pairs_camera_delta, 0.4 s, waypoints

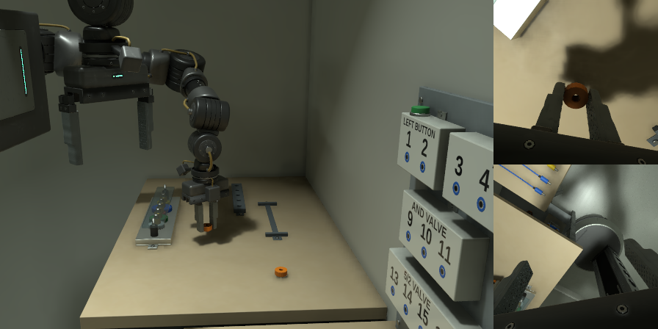R -198 -24 688, -1 96 27, -64 20 -74, 110. L -102 155 1189, 0 96 27, 82 -16 55, 27. Base. Camera 517, 0 -96 -27

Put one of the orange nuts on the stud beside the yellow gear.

R: position x=+0 y=-1 z=+2 rotation rx=-0.1 ry=+0.0 rz=+0.0 | L: position x=-49 y=-44 z=+82 rotation rx=-0.1 ry=-24.9 rz=-6.4 grip=-27 | base forward=+0 left=+0 turn_left=+0.0
